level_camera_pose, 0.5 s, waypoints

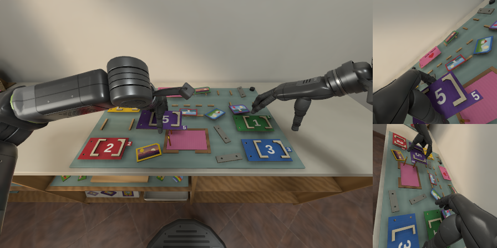R 266 273 265, 0 100 -1, -77 0 64, 96, tips 15 -12 123, 21 106 124, 4 106 125, -13 107 122, -28 104 102. L -85 315 304, 0 100 0, 0 0 -100, 87, tips 14 4 125, 23 -98 127, 6 -96 125, -11 -43 56, -22 -42 51. Base. Head 0 36. Camera 420, 0 75 66, 100 0 0
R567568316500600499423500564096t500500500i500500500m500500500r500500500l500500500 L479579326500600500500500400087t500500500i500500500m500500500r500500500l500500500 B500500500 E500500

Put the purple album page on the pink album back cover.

L502582320500600500500500400072t500487502i500502501m500509500l501500500
